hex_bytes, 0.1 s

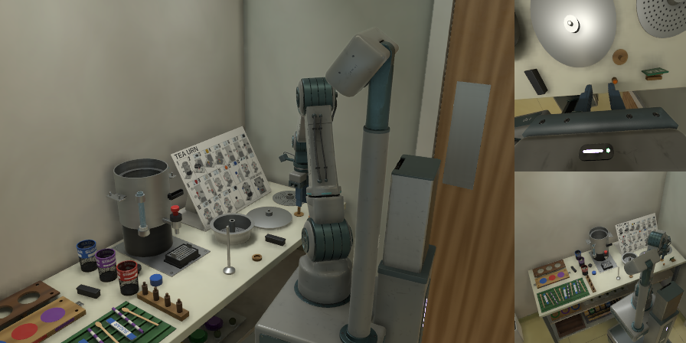R 153 755 1574, 0 100 0, 59 1 81, 29. Base. Camera 842, 0 38 93, 100 1 0

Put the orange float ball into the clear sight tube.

7CB87C85B800800800BC7800800800
